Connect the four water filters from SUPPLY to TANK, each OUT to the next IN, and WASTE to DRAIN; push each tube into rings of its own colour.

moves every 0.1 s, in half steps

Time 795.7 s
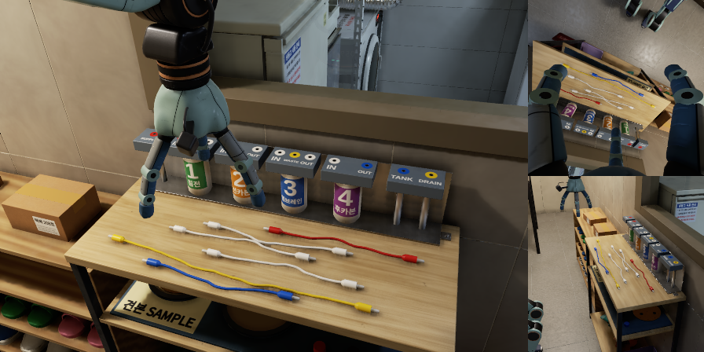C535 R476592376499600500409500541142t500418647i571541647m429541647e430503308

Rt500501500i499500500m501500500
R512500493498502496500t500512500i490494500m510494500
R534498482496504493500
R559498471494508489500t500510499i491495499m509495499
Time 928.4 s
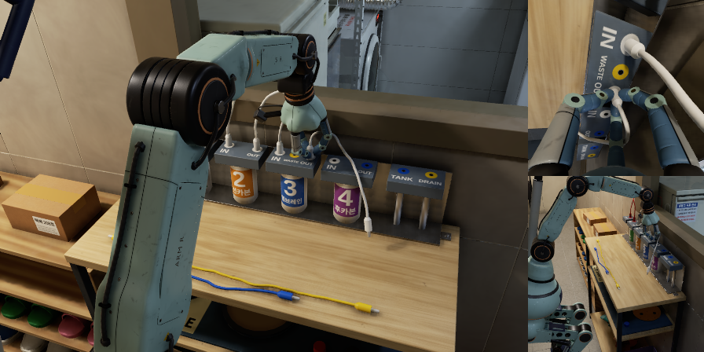C535 R519639471514597521554475581008t500488645i510507645m490506646e473563381

R501500502t500513492i482489486m519489485
Rt500495500i503501499m498501498
Rt500488502i511505501m490505501
R501496502t500488502i512506501m489506501
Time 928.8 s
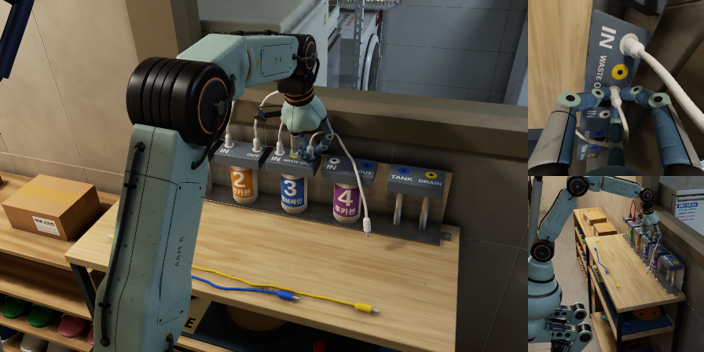C535 R519639471514597521553474581016t500483645i513508645m487507645e473563381

R500492500m489507502
R499484494t500498500i503502501m492505501
R497478486m494504501
R490470469
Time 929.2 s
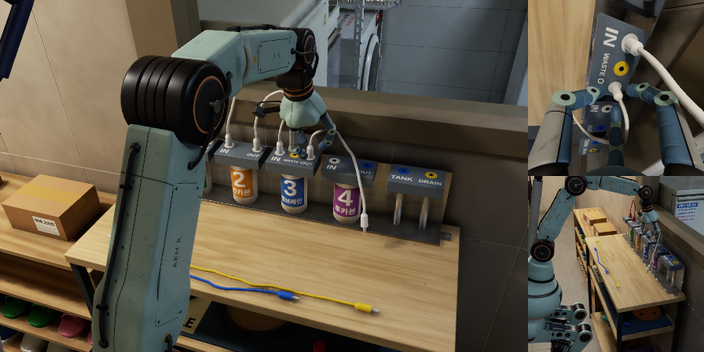C535 R519636470514597522553474581035t500475647i522512647m476513647e472562379

R483468455502498499500m498502500
R476480433502496499500m500501500
R476500416502494499500m503499500
R492514407504492498500m504498500
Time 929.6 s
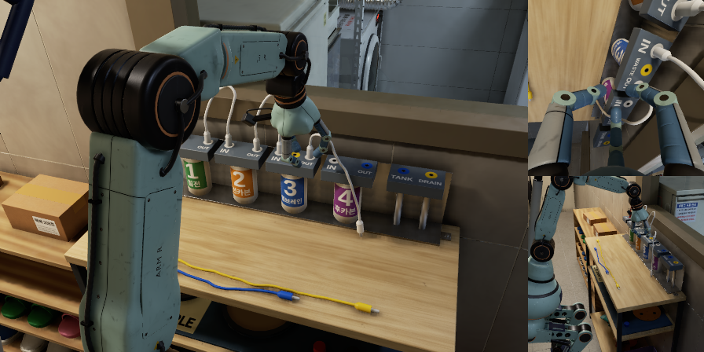C535 R514632454515596524550471582035t500476647i521512647m476514647e466555365

R514522411505490497500
R543528428505488497500
R567532442505488497500
R578532455504490495500
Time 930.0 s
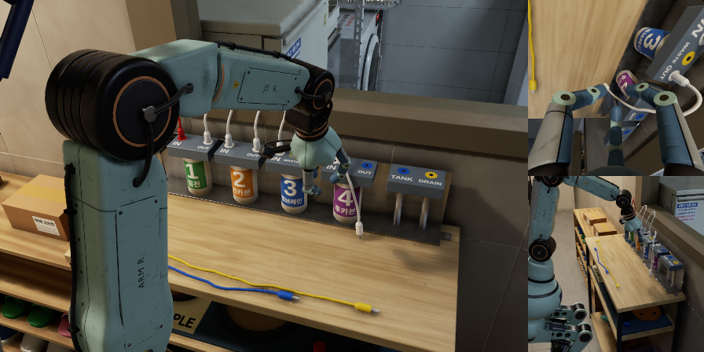C535 R523638440514594530543467584033t500476647i521512647m479513647e462552357

R582534459506490495500
R583534461507490496500
R583534461505490497500
R577538466504490495500
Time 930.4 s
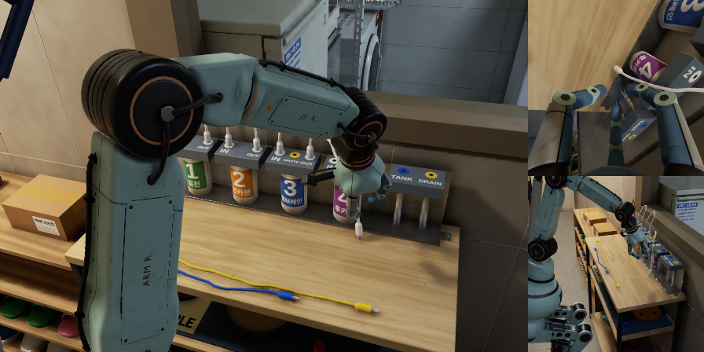C535 R543646430514592536535461585033t500476647i521512647m479512647e468553361

R568542475504490495500
R546546489504494495500
R522544504504496498500
R506528508
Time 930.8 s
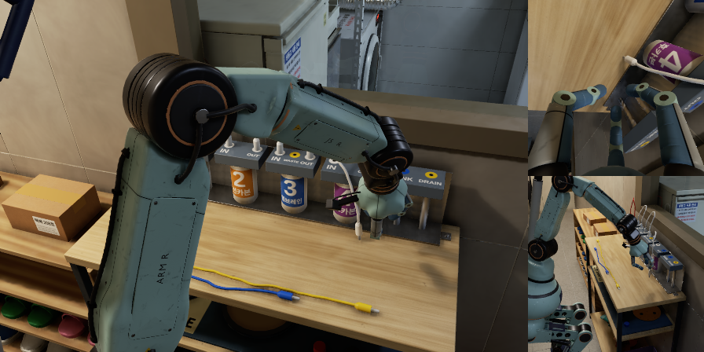C535 R551655428514591540531458585033t500476647i521512647m479512647e476557365

R503514505
hold
hold
hold
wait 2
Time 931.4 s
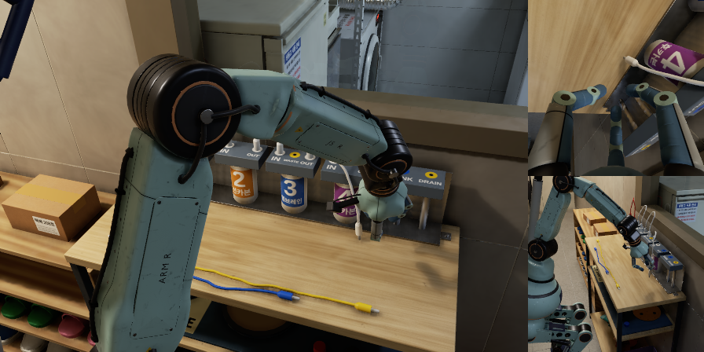C535 R552656429514591540530458585033t500476647i521512647m479512647e477557366

R490510515494500497500
R475522529488500495500
R463532542483500493500
R460538548479500491500
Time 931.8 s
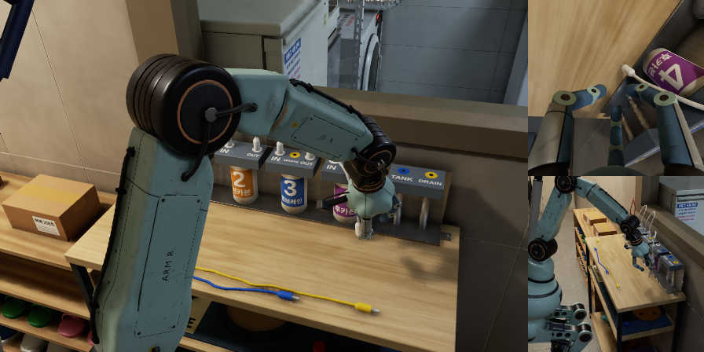C535 R547661434517593532529464589033t500476647i521512647m479512647e477558369

R469542548485500492500
R486540537491500496500
R500534525495500498500
R505526518
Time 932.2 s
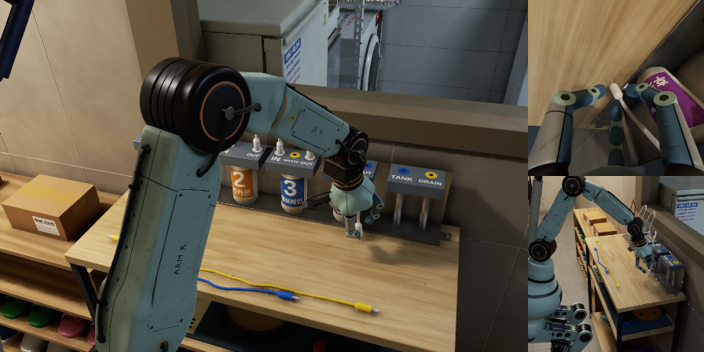C535 R543669442521595524528471592033t500476647i521512647m479512647e479562375

R506518511
R503508505
R501504502
hold
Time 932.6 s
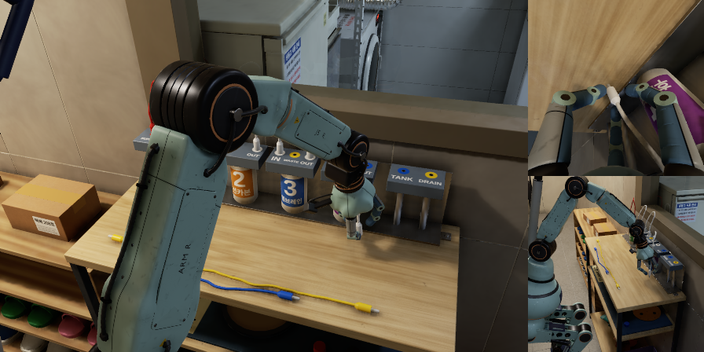C535 R544672444521595524528471592033t500476647i521512647m479512647e481563377

hold
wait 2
R497498499t500512500i490494500m510494500
R495496496t500505498i494496497m507496497
Rt500503500i496498499m504498499
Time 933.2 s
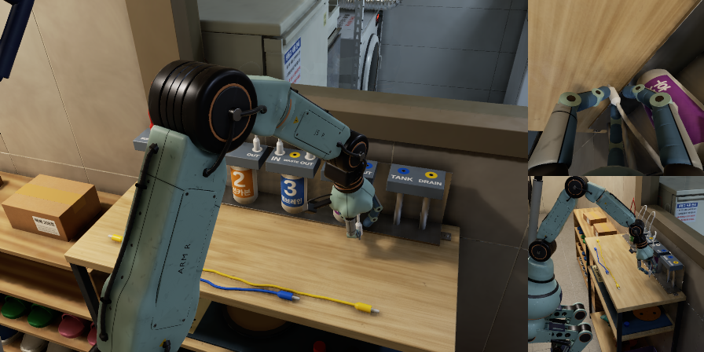C535 R543672444521595524528471592023t500482647i517510647m483510647e481563377

R499498498t500503500i497498500m503498500
Rt500508498i491495497m509495497
Rt500503500i498499500m502498500
R500498500t500502499i497498498m504498498
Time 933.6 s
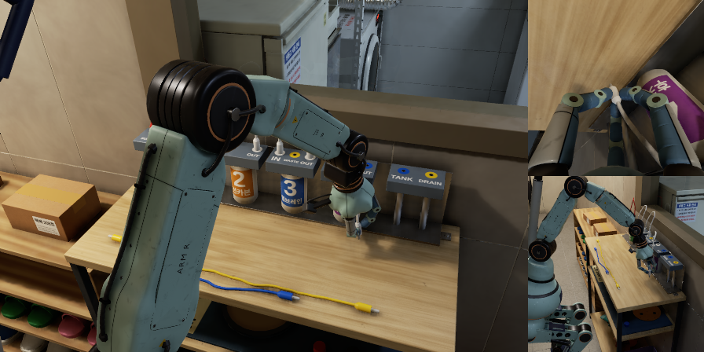C535 R543671443521595524528471592013t500485646i512507646m488507646e480563377

R500496500t500509495i488493493m512493493
R499488498t500517491i480489487m520488486
R497480495t500517491i479489486m521488486
R497482495
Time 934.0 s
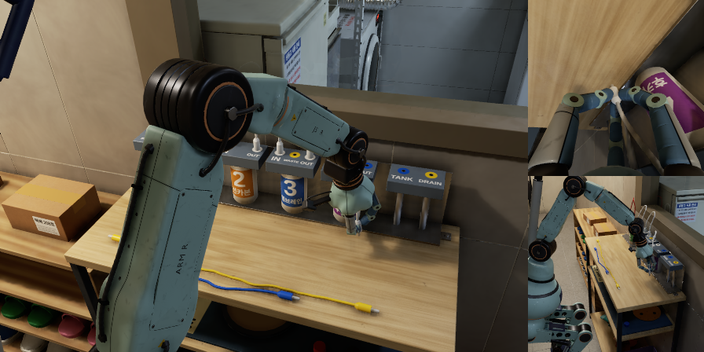C535 R543670443521595524528471592010t500487645i511506645m489506645e479562375

R498490496
hold
hold
hold
